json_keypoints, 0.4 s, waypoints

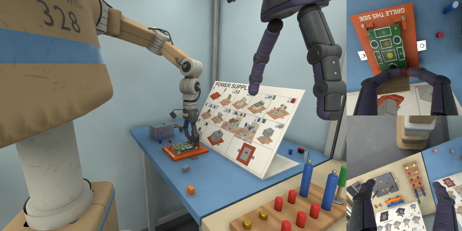R 393 -114 309, 0 0 -100, 0 100 0, 126, tips 0 -74 146, 0 74 147. L 344 382 29, 0 0 -100, -27 96 0, 7, tips 0 13 130, 0 -11 130. Base. Camera 238 -349 350, 5 96 -27, 100 -6 -3
{"right": {"points": [393.6, -114.0, 428.9, 393.3, -187.3, 309.1, 393.3, -41.2, 308.8], "thumb": [0.0, -74.4, 146.1], "index": [0.0, 73.6, 146.7]}, "left": {"points": [344.2, 382.4, 149.4, 340.7, 395.7, 29.4, 348.0, 369.3, 29.4], "thumb": [0.0, 13.1, 129.6], "index": [0.0, -10.9, 130.3]}, "base": [0.0, 0.0, 0.000]}

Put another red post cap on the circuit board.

{"right": {"points": [393.7, -114.1, 428.9, 393.5, -187.5, 309.0, 393.5, -41.4, 308.7]}, "left": {"points": [343.7, 382.5, 156.2, 338.9, 400.2, 36.2, 348.8, 364.9, 36.2], "thumb": [0.0, 17.1, 129.5], "index": [0.0, -14.9, 130.3]}, "base": [-0.1, 0.0, 0.000]}
